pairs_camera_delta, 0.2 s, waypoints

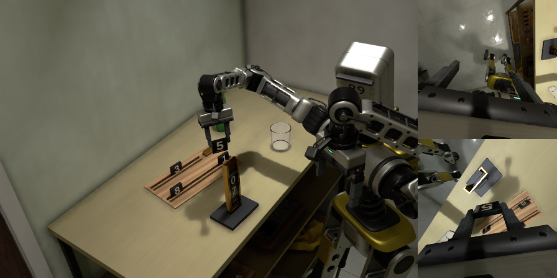R 34 6 1516, 14 86 48, -95 25 -17, 54. L 287 105 999, 9 82 57, -39 -49 78, 110. Base. Camera 1158, -9 -82 -57

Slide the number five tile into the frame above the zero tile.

R: position x=+13 y=+6 z=-18 rotation rx=-1.4 ry=-7.6 rz=-5.5 grip=-10 | L: position x=+0 y=+0 z=+0
